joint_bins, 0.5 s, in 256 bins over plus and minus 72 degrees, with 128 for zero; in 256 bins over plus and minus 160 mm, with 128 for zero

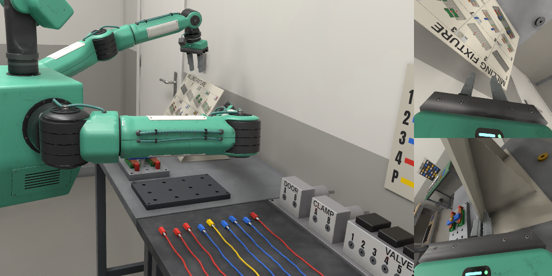R joints 90 22 -99 80 -35 38 -30, 659 99 99, -3 88 -48, 83 -24 -50, 3. L joints 111 23 -98 34 93 -93 -152, 830 358 296, 24 8 -97, -32 95 0, 37. Torso joints 601. Base. Camera -220 -1151 549, 57 77 -29, 81 -58 6

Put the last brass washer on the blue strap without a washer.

130 130 125 138 126 121 133 0 128 128 128 128 128 128 128 85 128 128 128 128
